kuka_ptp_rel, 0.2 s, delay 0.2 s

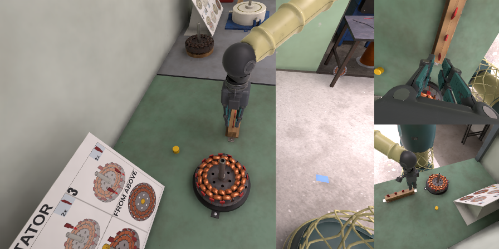R joints 123 22 60 103 -62 -70 -45, 698 16 99, 0 -1 -100, -92 -39 1, 20. Torso joints 498. Camera 499 455 640, 45 -47 -76, -79 -61 -9

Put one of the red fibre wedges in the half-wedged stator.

PTP_REL {A1 -0.18, A2 -0.07, A3 -0.41, A4 0.40, A5 -0.30, A6 0.65, A7 0.52}
